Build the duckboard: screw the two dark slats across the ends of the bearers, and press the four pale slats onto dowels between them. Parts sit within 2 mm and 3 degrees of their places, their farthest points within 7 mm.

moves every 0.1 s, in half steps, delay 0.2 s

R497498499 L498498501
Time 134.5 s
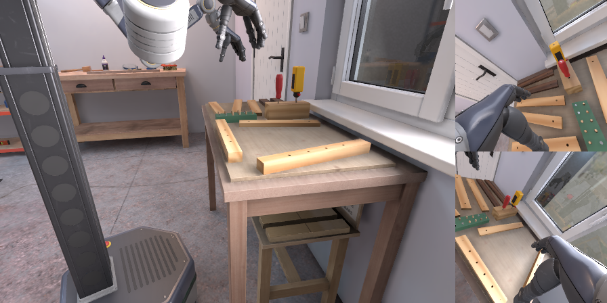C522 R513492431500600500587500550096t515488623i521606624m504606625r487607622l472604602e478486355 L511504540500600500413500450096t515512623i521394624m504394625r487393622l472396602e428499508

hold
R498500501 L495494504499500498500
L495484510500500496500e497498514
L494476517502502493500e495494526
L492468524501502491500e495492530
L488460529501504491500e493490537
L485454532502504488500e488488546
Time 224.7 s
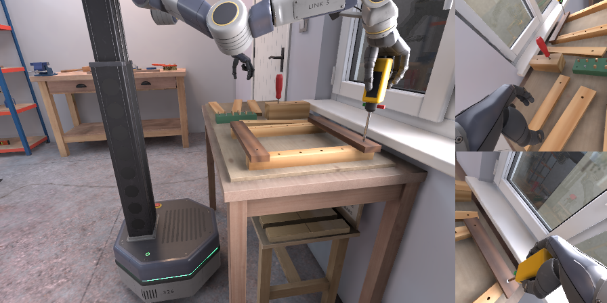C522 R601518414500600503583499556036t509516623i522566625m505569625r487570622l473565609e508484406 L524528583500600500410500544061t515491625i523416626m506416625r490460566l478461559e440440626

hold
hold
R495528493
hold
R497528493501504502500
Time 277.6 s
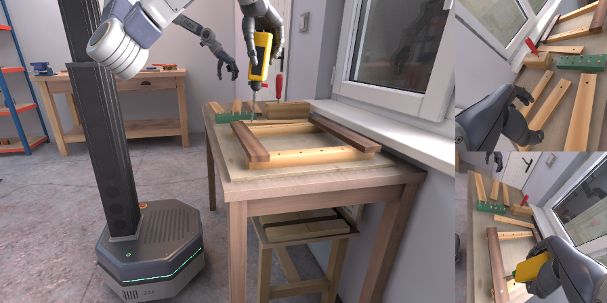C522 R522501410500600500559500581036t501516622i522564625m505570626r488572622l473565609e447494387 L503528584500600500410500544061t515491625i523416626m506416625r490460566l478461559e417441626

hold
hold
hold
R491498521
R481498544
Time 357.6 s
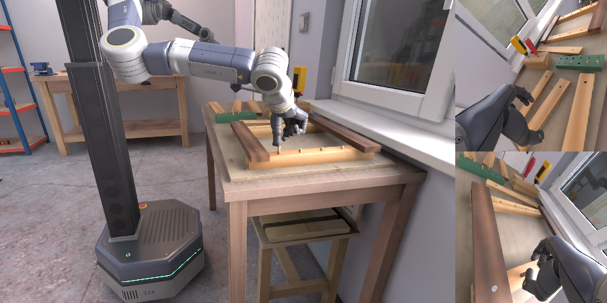C522 R542557405503600505559494581008t517531606i518563608m506544574r490540565l478539559e453498390 L502528584500600500410500544061t515491625i523416626m506416625r490460566l478461559e416441626

R498530501
R498532501t500499502
R499528503
R499526503
R499524503t500497504
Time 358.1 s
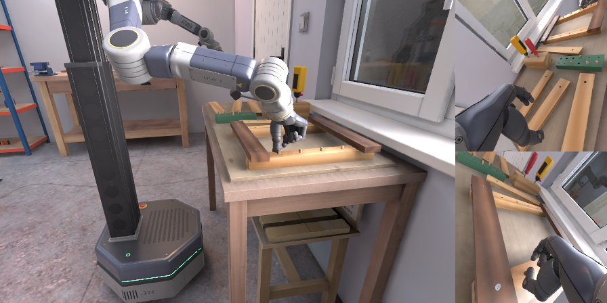C522 R542561404504600504559494580006t518533603i518563608m506544574r490540566l478539559e454498391 L502528584500600500410500544061t515491625i523416626m506416625r490460566l478461559e417441626

hold
Rt499496506
Rt499496507
Rt499495507
R500512504t499491507i500503500
R499490503t499490507
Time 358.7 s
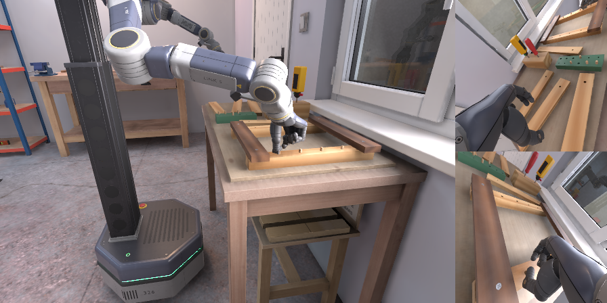C522 R542561404504600504559494580006t518532604i518563608m506544574r490540566l478539559e454498392 L501528584500600500410500544061t515491625i523416626m506416625r490460566l478461559e417442626

R494468511502498499500t499490506
R486446529502496499500e479488485
R474448555502494499500t500502497e475492486
R466472582500494500500t501505496e473508498
R462490599500494500500t501505496e475520508
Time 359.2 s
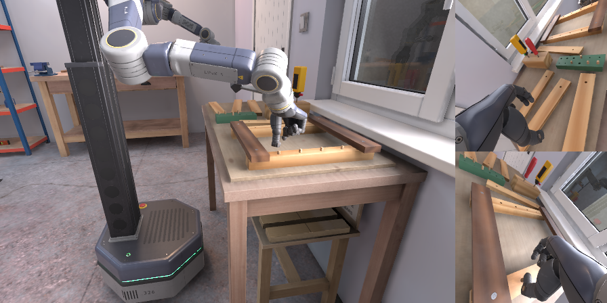C522 R540552411504600505557494582018t516522611i518566608m506544574r490540566l478539559e449497389 L502528584500600500410500544061t515491625i523416626m506416625r490460566l478461559e416441626

R463498603502492499500e478520511
R462498601502492499500
R462498601500492500500
R462498601500494500500
R462498601500494500500e504514511
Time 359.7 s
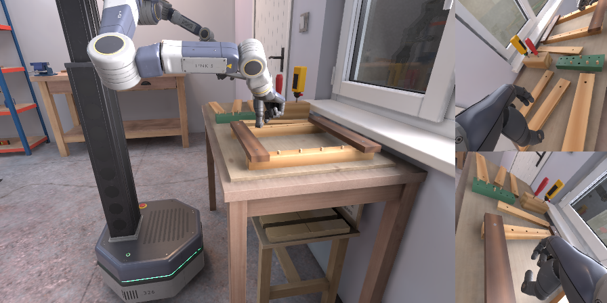C522 R530550440503600505551494586013t517527607i518566608m506544574r490540566l478539559e444502392 L502528584500600500410500544061t515491625i523416626m506416625r490460566l478461559e416441626

R460498600501492502500e511510511
R460498600503492501500e516514518
R462498601502492499500e520516522
R462498601500494500500e525518527
R462498599500494500500e531518531
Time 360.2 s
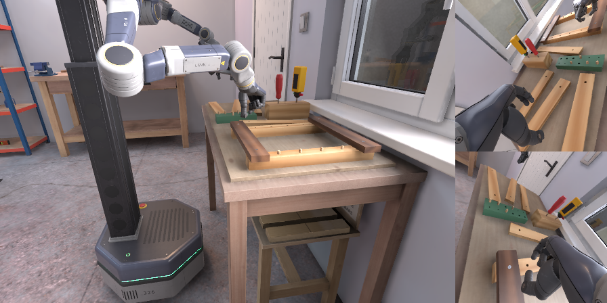C522 R521550465503600505546494589013t517527607i518566608m506544574r490540566l478539559e447507396 L502528584500600500410500544061t515491625i523416626m506416625r490460566l478461559e416441626

R462498601500492500500
R462496601500492500500
R462496599502494499500
R462498599502494499500
R462498599502492499500
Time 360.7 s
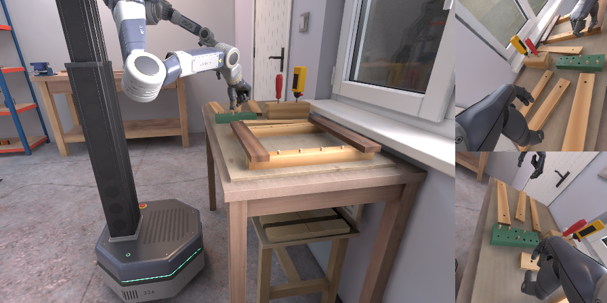C522 R510549497502600505539494592013t517527607i518566608m506544574r490540566l478539559e457512407 L502528584500600500410500544061t515491625i523416626m506416625r490460566l478461559e416441626

R466508589500492500500
R472522571499494498500
R480534547
R488540520502498499500
R495532504
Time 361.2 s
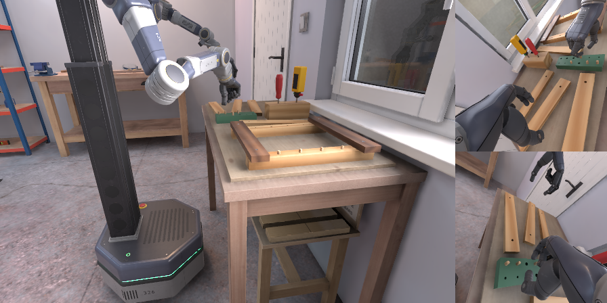C522 R503554519502600505534495594013t517527607i518566608m506544574r490540566l478539559e464517421 L502528585500600500410500544061t515491625i523416626m506416625r490460566l478461559e416441626

hold
hold
hold
hold
hold
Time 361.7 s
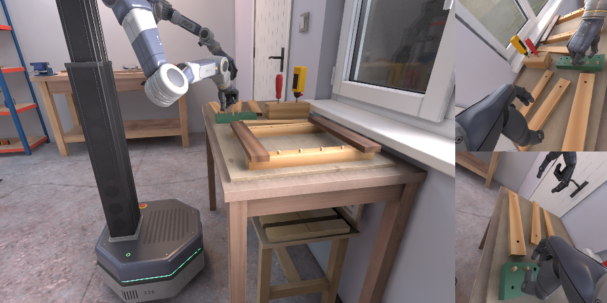C522 R502558520502600506533494594013t517527607i518566608m506544574r490540566l478539559e463518421 L502528584500600500410500544061t515491625i523416626m506416625r490460566l478461559e416441626

hold
hold
R499500496
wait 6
R499510498t500503500i500495500
R499520498e501498497
R499520496t500503500i500495500
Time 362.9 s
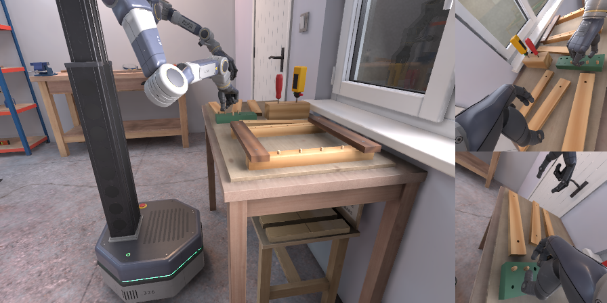C522 R502559520502600506533494594012t517528607i518565608m506544574r490540566l478539559e462518421 L502528584500600500410500544061t515491625i523416626m506416625r490460566l478461559e416441626

R499514498t500503500i501494500
R497508499t500503500i501494500
Rt500503500i501494500
Rt500503499i500494499
Rt500503499i500494499
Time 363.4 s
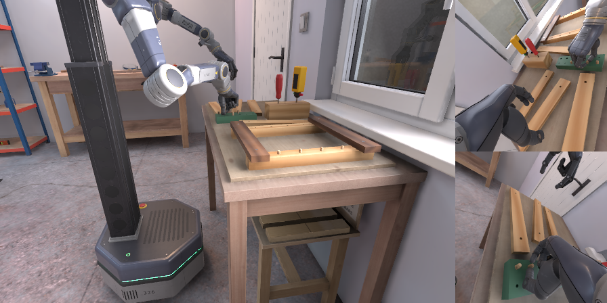C522 R502563520502600506533494594001t517533607i519556608m506544574r490540566l478539559e462518421 L502528584500600500410500544061t515491625i523416626m506416625r490460566l478461559e416441626

Rt500502500i500498500
Rt501501499i501498498
Rt501504497i501495496m500500497r500501498l501501498
R499496498t501507496i502493495r500500497l501501497
R499478498m500500497
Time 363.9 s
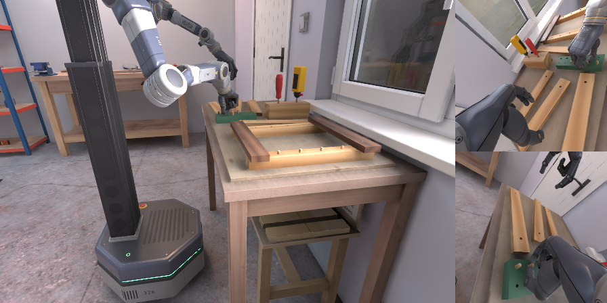C522 R502562520502600506533494594000t518535606i519553607m506544572r490540565l479539558e462518421 L502528584500600500410500544061t515491625i523416626m506416625r490460566l478461559e416441626

R499458498t500507497i501492496m500500497r500500497l501500498
R502444495m500500497r500500497l501500498
R509440490500504500500t501507497m500500497l500500498
R534452476500508500500m500500497r500500497l500500498
R559468459500508500500
